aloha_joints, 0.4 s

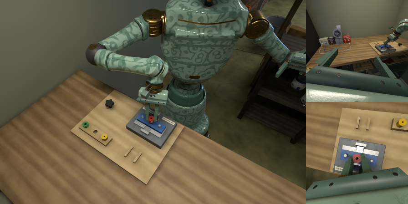R joints 89 54 -74 125 -156 113 38, 519 -237 91, 45 -7 -89, -16 -99 0, 23. L joints 11 50 35 135 -102 72 -50, 449 291 258, 70 -69 -17, -71 -66 -25, 110. Torso joints 244. Base. Camera 971 -220 750, -63 -1 -78, -3 100 0
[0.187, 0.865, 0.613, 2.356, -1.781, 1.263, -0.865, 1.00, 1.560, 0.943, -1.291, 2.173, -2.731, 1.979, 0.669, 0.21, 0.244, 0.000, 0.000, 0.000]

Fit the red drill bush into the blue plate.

[0.188, 0.866, 0.611, 2.355, -1.782, 1.262, -0.865, 1.00, 1.535, 0.946, -1.296, 2.171, -2.744, 1.956, 0.680, 0.11, 0.244, 0.000, 0.000, 0.000]
